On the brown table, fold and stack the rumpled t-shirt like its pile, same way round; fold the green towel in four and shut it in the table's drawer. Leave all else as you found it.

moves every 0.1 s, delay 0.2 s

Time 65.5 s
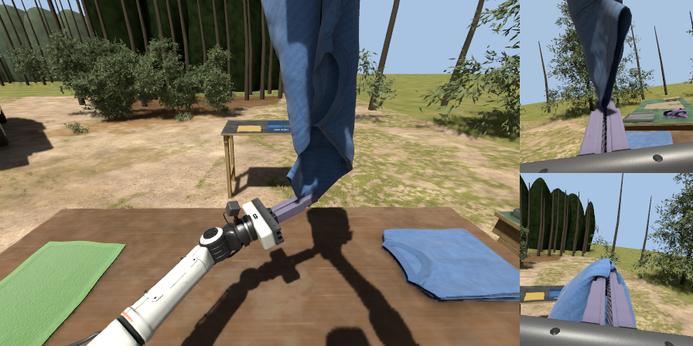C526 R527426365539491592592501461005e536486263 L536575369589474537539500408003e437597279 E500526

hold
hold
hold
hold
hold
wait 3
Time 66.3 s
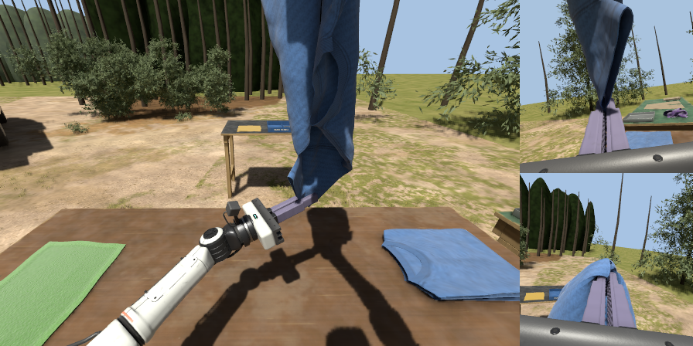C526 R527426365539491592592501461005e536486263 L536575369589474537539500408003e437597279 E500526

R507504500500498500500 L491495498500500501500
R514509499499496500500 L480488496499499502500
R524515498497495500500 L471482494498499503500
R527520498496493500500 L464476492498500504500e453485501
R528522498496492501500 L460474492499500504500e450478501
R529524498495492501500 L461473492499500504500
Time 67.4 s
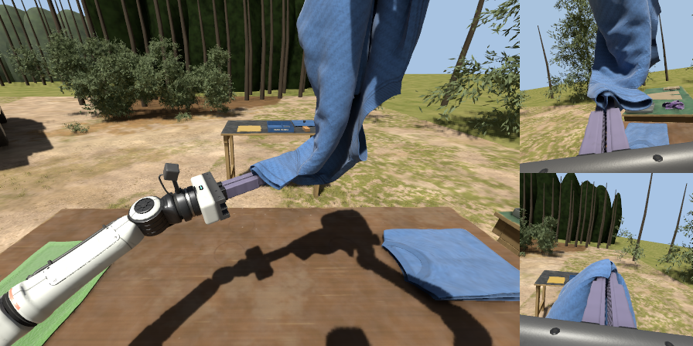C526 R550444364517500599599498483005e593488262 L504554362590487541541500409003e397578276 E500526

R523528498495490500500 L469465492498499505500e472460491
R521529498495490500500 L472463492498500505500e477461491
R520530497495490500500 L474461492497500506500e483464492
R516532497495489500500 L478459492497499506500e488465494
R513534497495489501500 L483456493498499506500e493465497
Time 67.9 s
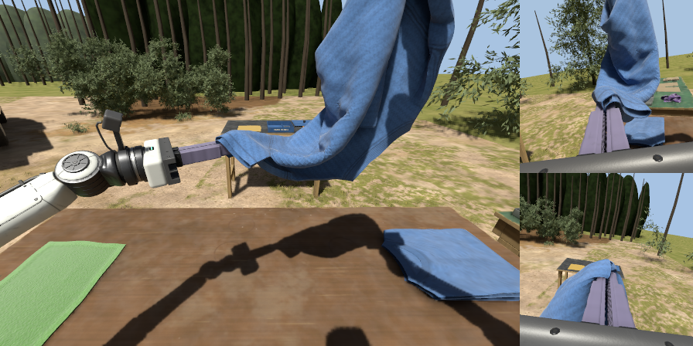C526 R563460362499509600600498501005e613500258 L487534358591498542542500409003e383557271 E500526

R509535497494489500500 L490454493498499505500e498467500
R504536497493489499500 L495453493498498503500e502468502
R502537496492489497500 L498452494499498501500e503471501
R501538496492488496500 L499451494500498500500
R500537496491488496500 L501450495501498499500
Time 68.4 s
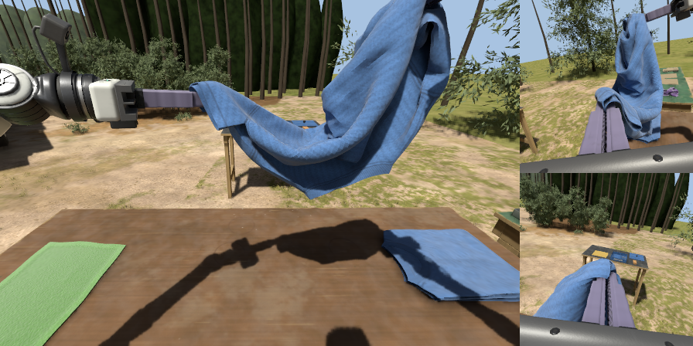C526 R568480361479520596598499522005e624513253 L480509354589508544544500410003e382539271 E500526

R500537495491489495500 L502451495
R500536495492490495500e507510496 L502451495501498499500
R500537496492490496500e506509496 L502450495501498498500
R501537496492490496500 L503450495501498498500
R501536496492490495500 L505451496
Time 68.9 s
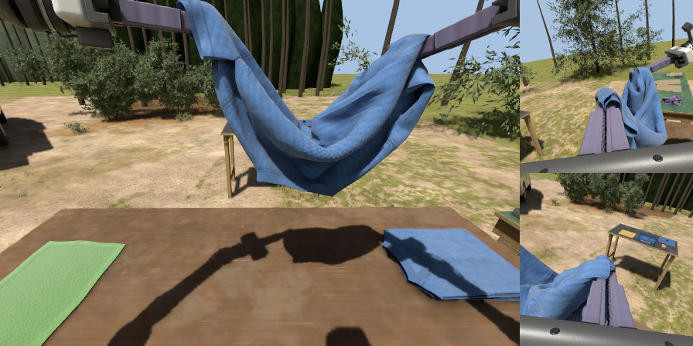C526 R568503358461539584590496544005e629521251 L481479350588506547547500412003e388525274 E500526

R500535496492490496500 L506451496500498499500e521467502
R500535495492490496500 L507451496e523466499
R500535495492490496500 L508451496501498499500e527466499
R500535496492490496500 L509452497501498499500e531467499
R500535496492491496500 L510452498501498498500e536466498
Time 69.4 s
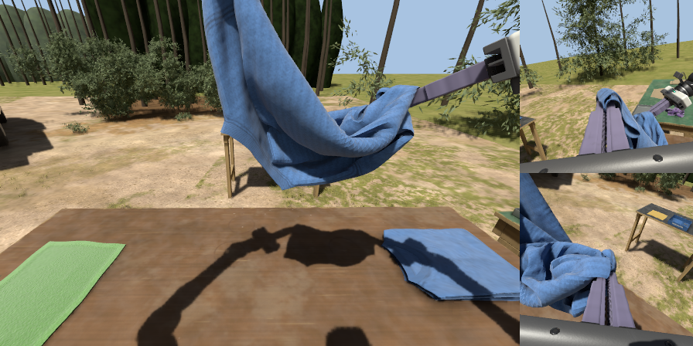C526 R568522356450554568579497561004e630526252 L485452348587505549549500413003e401507275 E500526

R499533496493491496500 L511453498501498498500e542465495
R500526496495493497500 L510461499e541469492
R500518497496495498500 L507472499501498499500
R500510498 L502486500
hold
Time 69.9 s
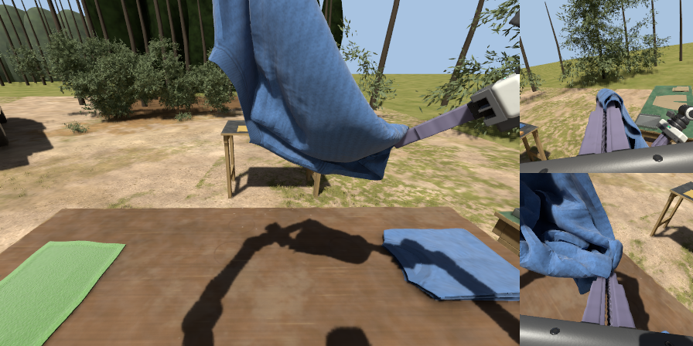C526 R568538354445564554570500572004e629529254 L490430347586504551551501414003e422490272 E500526

L498499502
hold
hold
hold
hold
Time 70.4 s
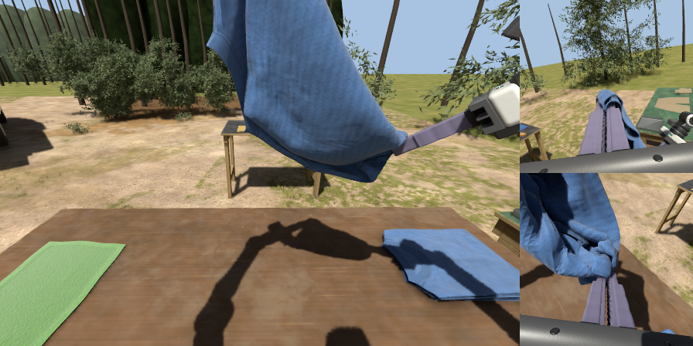C526 R568539353445564553570500572004e629529255 L491429347586503552552500414003e424489271 E500526

L499499500
L499499500
hold
hold
hold
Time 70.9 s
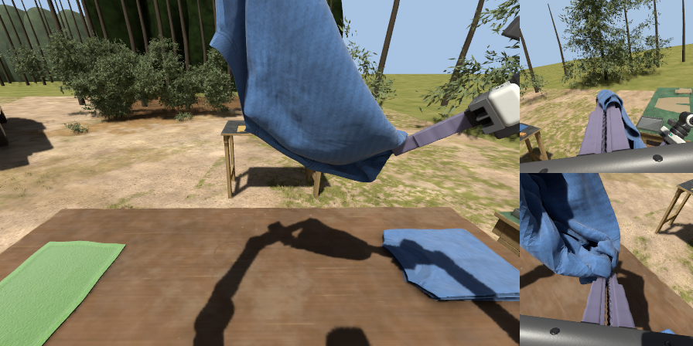C526 R568539353445564553570500572004e629529255 L490429347586503552552500414003e424489271 E500526

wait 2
R502503499501499501540
R505507498502499502540
R508511496503498503540
R510513494503497503540
R511514494504497504540
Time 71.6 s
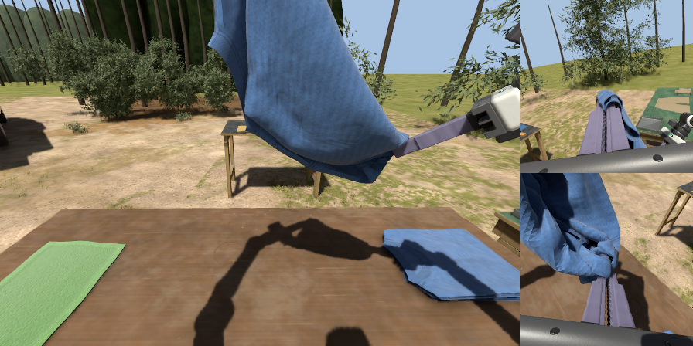C526 R570541353443562554569500573019e631532252 L490429347586503552552500414003e424489271 E500526

R511514495504497505536
R511514494503497504500
R511513494503497504500
R509511496503498503500
R506508497502499502500
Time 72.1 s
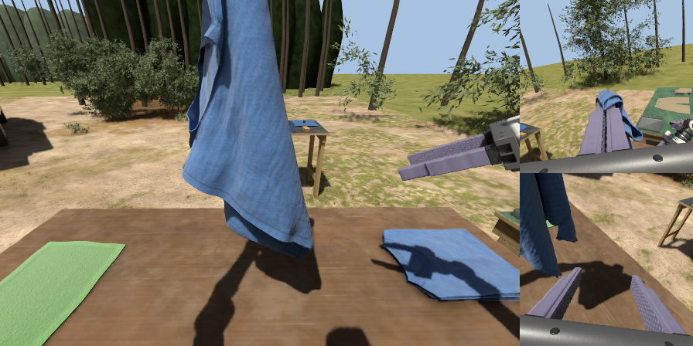C526 R576549349435553555564500577080e635539243 L490429347586503552552500414003e424489271 E500526

R503504498501499501500
hold
hold
hold
hold
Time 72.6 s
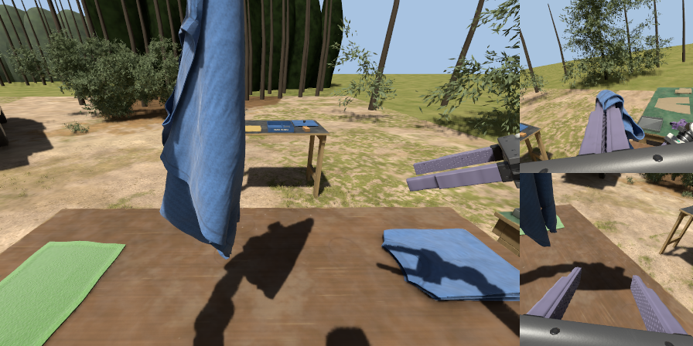C526 R578551349433550555563500578080e636540241 L490429347586503552552500414003e424489271 E500526

E500491
E500475
E500463
E500468
hold
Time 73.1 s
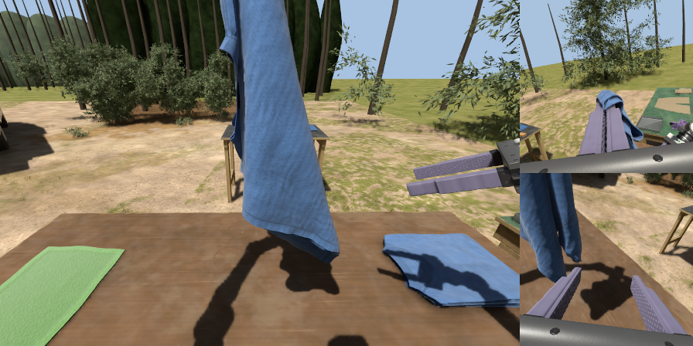C523 R578553349433550555563500578080e636542241 L490430347586503552552500414003e424490271 E500522

hold
hold
hold
hold
hold
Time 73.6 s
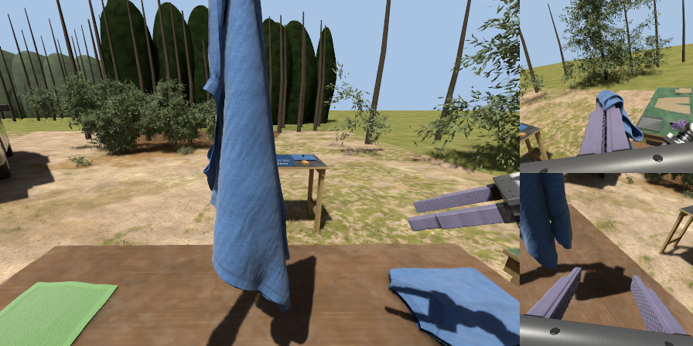C518 R578555349433550554563500578080e636544241 L490432347586503552552500414003e424493271 E500517

hold
hold
hold
hold
hold
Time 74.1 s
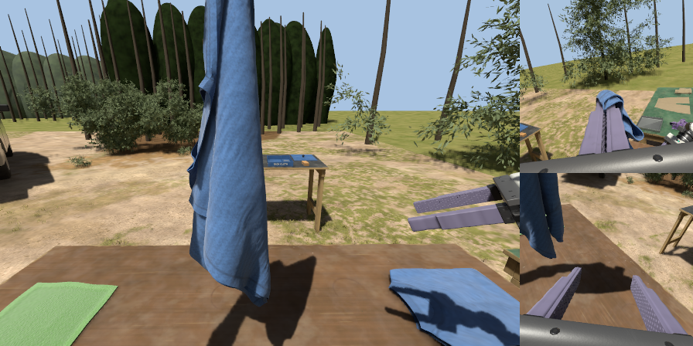C518 R578555349433550554563500578080e636544241 L490432347586503552552500414003e424493271 E500517

hold
hold
hold
hold
hold
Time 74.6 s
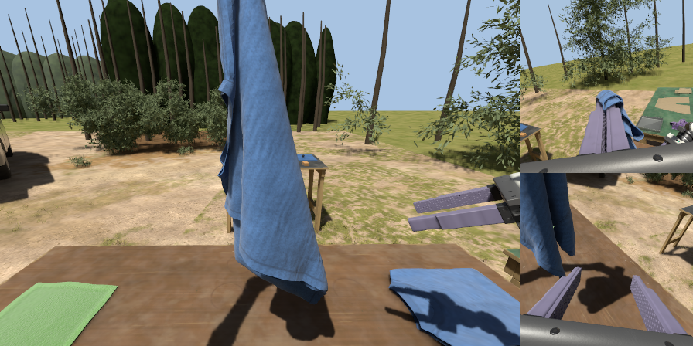C518 R578555349433550554563500578080e636544241 L490432347586503552552500414003e424493271 E500517

hold
hold
hold
hold
hold
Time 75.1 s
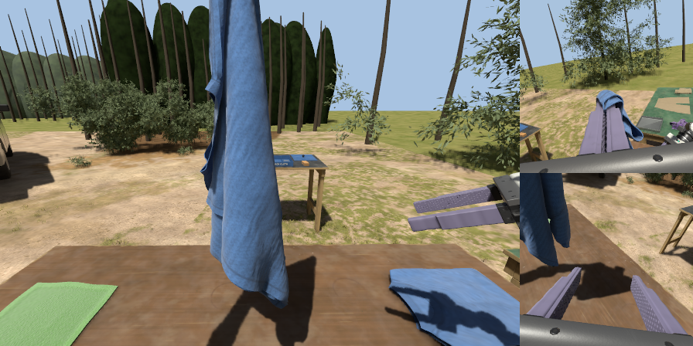C518 R578555349433550554563500578080e636544241 L490432347586503552552500414003e424493271 E500517

hold
hold
hold
hold
hold
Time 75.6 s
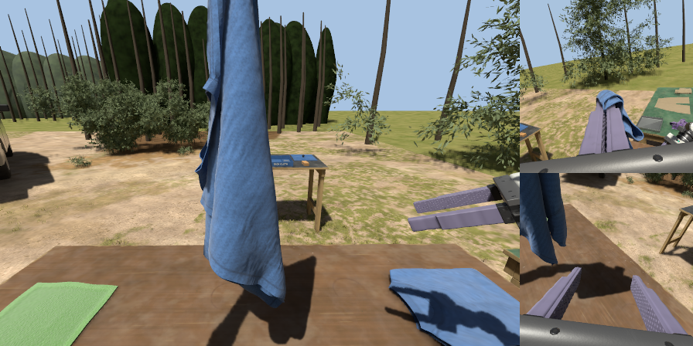C518 R578555349433550554563500578080e636544241 L490432347586503552552500414003e424493271 E500517

hold
hold
hold
hold
hold
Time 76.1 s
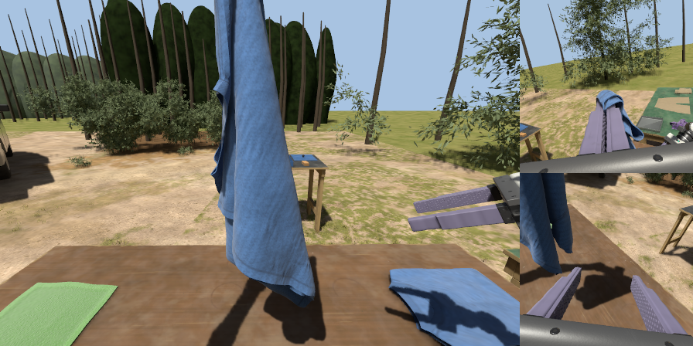C518 R578555349433550554563500578080e636544241 L490432347586503552552500414003e424493271 E500517

hold
hold
hold
hold
hold
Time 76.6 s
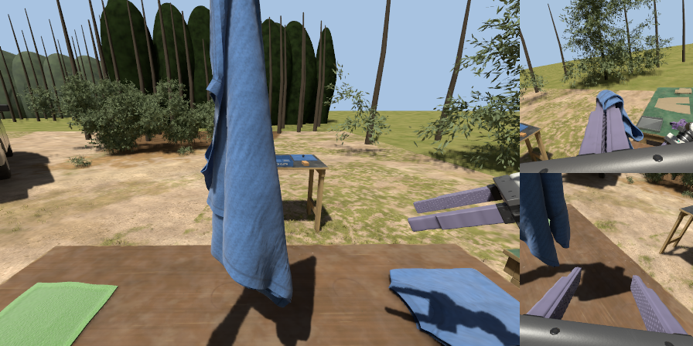C518 R578555349433550554563500578080e636544241 L490432347586503552552500414003e424493271 E500517

hold
hold
hold
hold
hold
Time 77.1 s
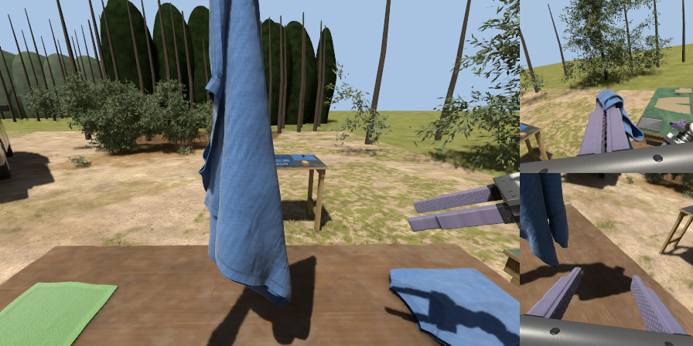C518 R578555349433550554563500578080e636544241 L490432347586503552552500414003e424493271 E500517

hold
hold
hold
hold
hold
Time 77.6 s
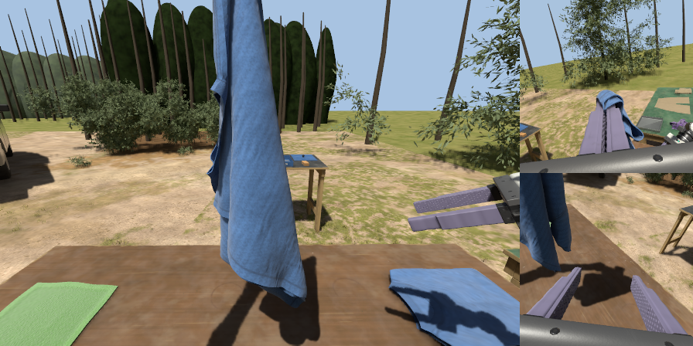C518 R578555349433550554563500578080e636544241 L490432347586503552552500414003e424493271 E500517

hold
hold
hold
hold
hold
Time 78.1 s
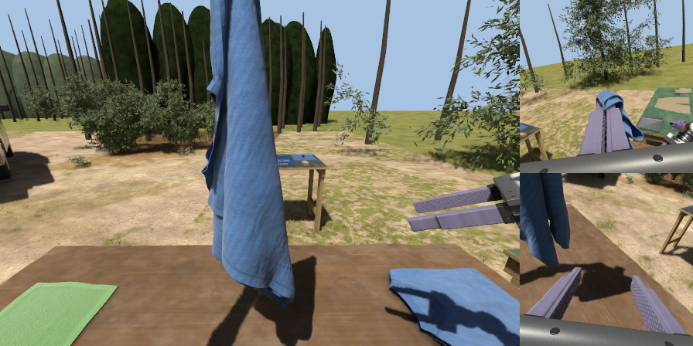C518 R578555349433550554563500578080e636544241 L490432347586503552552500414003e424493271 E500517

hold
hold
hold
hold
hold
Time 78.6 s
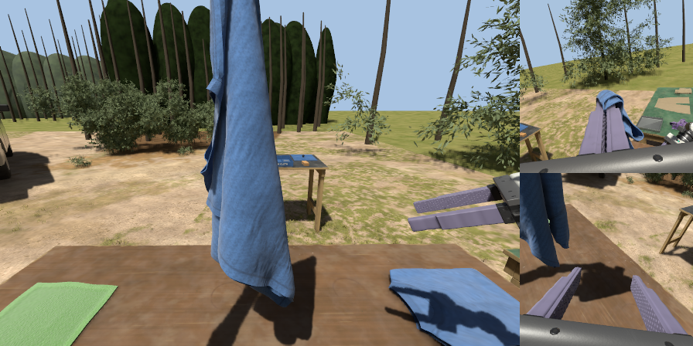C518 R578555349433550554563500578080e636544241 L490432347586503552552500414003e424493271 E500517

hold
hold
hold
hold
hold
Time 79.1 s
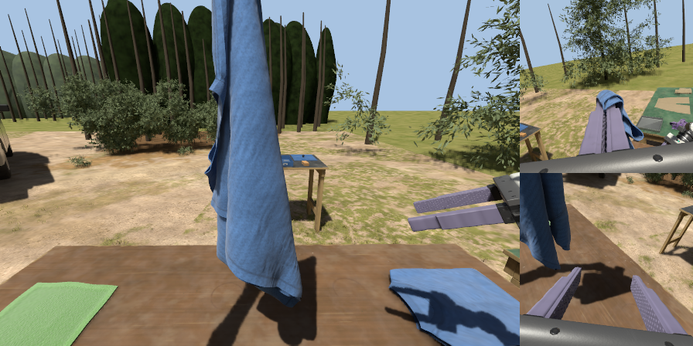C518 R578555349433550554563500578080e636544241 L490432347586503552552500414003e424493271 E500517

hold
hold
hold
hold
hold
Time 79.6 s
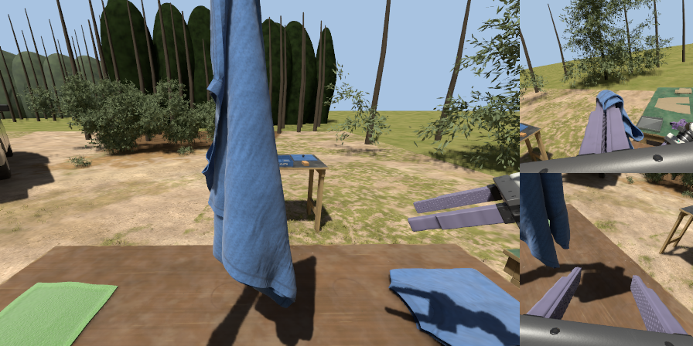C518 R578555349433550554563500578080e636544241 L490432347586503552552500414003e424493271 E500517

hold
R495500499501500501500 L497499501500497500500
R489500498 L493500503500494500500
R482500496501500501500 L489500505500491499500
R477499496501500502500 L487501506500488499500
R476500496502500502500 L486501506501487500500
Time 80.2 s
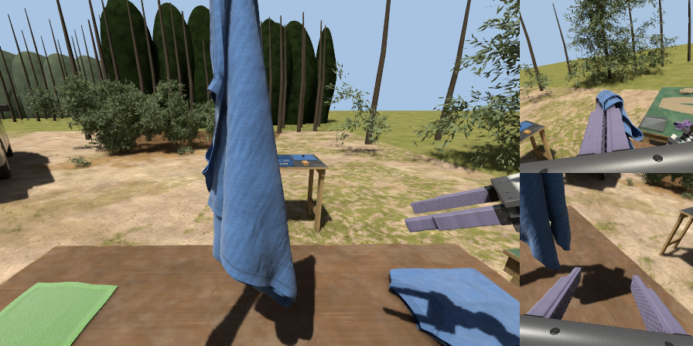C518 R575555348432549555563500578080e636544241 L488432348582503557557500418003e419494270 E500517

R476500495502500502500 L486500506501487500500
R476500495502500502500 L486501507501487500500
R475500495502500502500 L486501506501487500500
R475500495501500502500 L485501506500487500500
R476499495501499502500e499496502 L485501506500487500500
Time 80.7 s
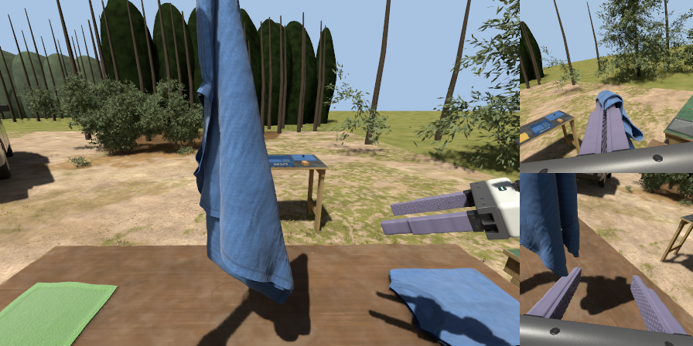C518 R560555345431544557563499577080e636545240 L480433352564502577577501436003e411493265 E500517

R476500495502499502500 L485501506501487500500
R476500495502500502500 L485500505501487500500e495493487
R476500495501500502500 L485500505500487500500e498492487
R476499495501500503500 L484501505500487500500e499493489
R475500495502500502500 L485502506501487500500e501494491
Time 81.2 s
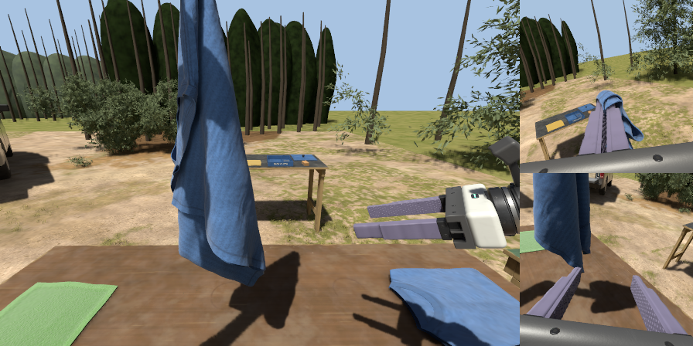C518 R546555342429540558563500578080e636543243 L471434355543502590590502457003e408490259 E500517

R476501495502500502500 L485501505501487500500e502494492
R476500496501500502500 L485501505500487500500e505494493
R476500496501500502500 L485501504500487500500e506493493
R476500495502500502500 L485501505501487500500e506494494
R476499495502500502500 L485501504501487500500e507494495
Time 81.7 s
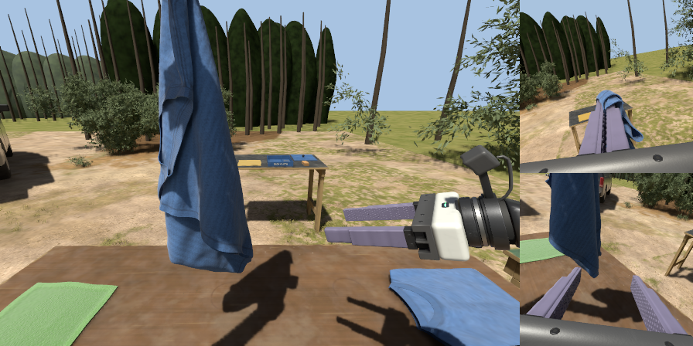C518 R534555340428536559563500578080e634541247 L464435358523501597597502477003e410487255 E500517

R476500495502500502500 L485501504501487500500e509494496
R476500495502500502500 L485500504501487500500e510494496
R476500495501500502500 L485501504500487500500
R476500495501500502500 L484501503500487499500
R476501495502500502500 L484501503501487500500
